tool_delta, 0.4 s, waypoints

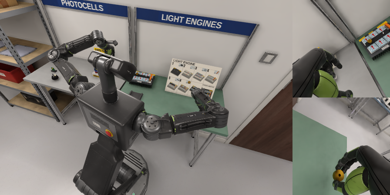R 473 817 637, 1 100 0, 83 -1 -56, 20, tips 15 29 124, 24 63 125, 7 64 125, -10 40 60, -21 40 54. L -232 537 935, 0 100 -1, -23 -1 -97, 36, tips 15 -12 124, 15 -82 125, 6 -43 74, -10 -40 66, -22 -39 59. Base. Camera 870, 4 70 71, 100 -5 0

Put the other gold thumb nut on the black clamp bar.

R500501426500500500485t501510498i499496498m500495499r500501497l500500498 L500500500500500500501i500500500m500500500r500500500l500500500 B500500500
